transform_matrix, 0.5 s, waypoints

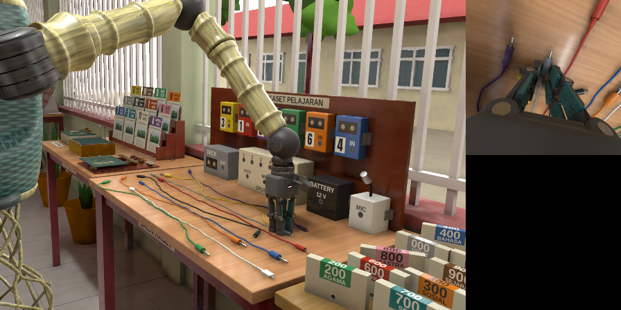R 622 -514 19, -1 -2 -100, -98 22 0, 20. Base. Camera -324 -1123 425, 75 63 -18, 64 -76 3
matrix: -0.221 -0.975 -0.007 0.622 -0.975 0.221 -0.024 -0.514 0.025 0.001 -1.000 0.019; gripper: 0.020
base: 0.000 0.000 0.000

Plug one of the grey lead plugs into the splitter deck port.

matrix: -0.212 -0.977 -0.013 0.623 -0.976 0.213 -0.048 -0.508 0.049 0.002 -0.999 0.015; gripper: 0.000
